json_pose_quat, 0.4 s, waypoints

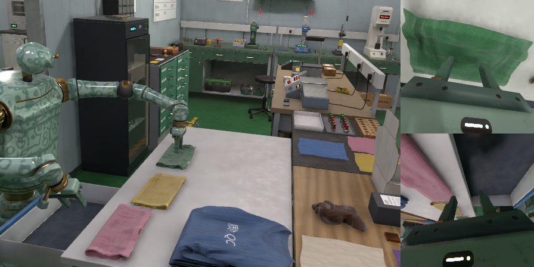R 477 -329 895, 15 50 -85, -98 -1 -18, 50. L 652 386 849, -1 -1 -100, 0 -100 1, 60. Base. Camera 1112 -1409 1599, -18 92 -34, 98 21 5
{"right": {"position": [0.477, -0.329, 0.895], "rotation": [0.244, -0.700, 0.660, 0.123], "gripper": 0.050}, "left": {"position": [0.652, 0.386, 0.849], "rotation": [0.007, 1.000, 0.001, -0.004], "gripper": 0.060}, "base": [0.000, 0.000, 0.000]}

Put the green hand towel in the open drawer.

{"left": {"position": [0.651, 0.387, 0.823], "rotation": [0.007, 1.000, 0.001, -0.003]}}
